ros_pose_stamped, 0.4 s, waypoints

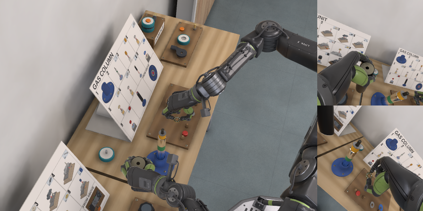R 518 61 162, 0 -1 -100, 92 40 0, 11, tips 17 28 106, 18 63 108, 7 44 64, -10 41 58, -22 41 52. L 524 319 237, 49 -69 -53, -82 -57 -1, 23, tips 16 -27 124, 23 -61 124, 7 -68 125, -10 -44 56, -22 -42 51. Base. Camera 153 937 1427, 28 -56 -78, -87 -49 4
right_pose: {position: {x: 0.5182, y: 0.0614, z: 0.1624}, orientation: {x: 0.549, y: 0.836, z: -0.003, w: 0.005}}
right_gripper: {position: 0.0105}
right_thumb: {thumb_x: 0.0175, thumb_y: 0.0284, thumb_z: 0.1064}
right_index: {index_x: 0.0176, index_y: 0.0634, index_z: 0.1083}
right_middle: {middle_x: 0.0066, middle_y: 0.0444, middle_z: 0.0640}
right_ring: {ring_x: -0.0102, ring_y: 0.0410, ring_z: 0.0580}
right_little: {little_x: -0.0215, little_y: 0.0411, little_z: 0.0525}
left_pose: {position: {x: 0.5239, y: 0.3187, z: 0.2369}, orientation: {x: 0.775, y: -0.405, z: 0.432, w: 0.221}}
left_gripper: {position: 0.0228}
left_thumb: {thumb_x: 0.0160, thumb_y: -0.0268, thumb_z: 0.1236}
left_index: {index_x: 0.0235, index_y: -0.0610, index_z: 0.1238}
left_middle: {middle_x: 0.0067, middle_y: -0.0681, middle_z: 0.1252}
left_ring: {ring_x: -0.0100, ring_y: -0.0441, ring_z: 0.0557}
left_little: {little_x: -0.0221, little_y: -0.0422, little_z: 0.0505}
base: {forward: 0.0000, left: 0.0000, turn_left: 0.000}

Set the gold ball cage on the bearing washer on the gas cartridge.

right_pose: {position: {x: 0.5222, y: 0.1287, z: 0.2336}, orientation: {x: 0.529, y: 0.849, z: -0.001, w: 0.003}}
right_gripper: {position: 0.0000}
right_thumb: {thumb_x: 0.0173, thumb_y: 0.0302, thumb_z: 0.1049}
right_index: {index_x: 0.0188, index_y: 0.0588, index_z: 0.1066}
right_middle: {middle_x: 0.0066, middle_y: 0.0444, middle_z: 0.0639}
right_ring: {ring_x: -0.0100, ring_y: 0.0430, ring_z: 0.0571}
right_little: {little_x: -0.0211, little_y: 0.0410, little_z: 0.0523}
left_pose: {position: {x: 0.5234, y: 0.3186, z: 0.2376}, orientation: {x: 0.775, y: -0.405, z: 0.431, w: 0.221}}
left_gripper: {position: 0.0077}
left_thumb: {thumb_x: 0.0134, thumb_y: -0.0497, thumb_z: 0.1157}
left_index: {index_x: 0.0224, index_y: -0.0552, index_z: 0.1219}
left_middle: {middle_x: 0.0057, middle_y: -0.0535, middle_z: 0.1193}
left_ring: {ring_x: -0.0102, ring_y: -0.0437, ring_z: 0.0556}
left_little: {little_x: -0.0217, little_y: -0.0422, little_z: 0.0505}
base: {forward: -0.0001, left: 0.0000, turn_left: 0.000}
